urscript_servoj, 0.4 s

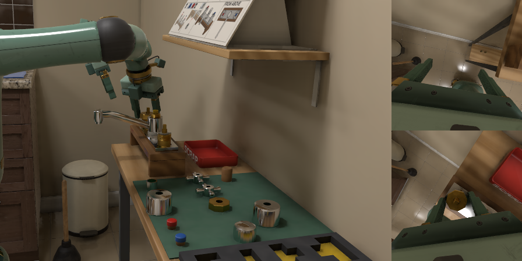R joints 112 10 -101 89 -113 76 11, 550 53 94, 23 24 -94, 73 -68 0, 56. L joints 72 68 -48 129 113 -117 -87, 473 308 120, 34 0 -94, 0 -100 0, 110. Torso joints 228. Base. Camera 298 -1183 385, 30 92 -25, 95 -30 4
servoj([1.9616, 0.1799, -1.7547, 1.5482, -1.9656, 1.3348, 0.1979]) # right
rq_move(125) # right
servoj([1.2626, 1.1942, -0.8343, 2.2572, 1.9669, -2.0465, -1.5233]) # left
rq_move(0) # left
set_torso([0.228])
set_base([0.000, 0.000, 0.0000])

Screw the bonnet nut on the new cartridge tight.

servoj([1.9354, 0.2039, -1.7326, 1.4939, -1.8327, 1.3015, -0.2274]) # right
rq_move(235) # right
servoj([1.2631, 1.1942, -0.8350, 2.2572, 1.9669, -2.0477, -1.5226]) # left
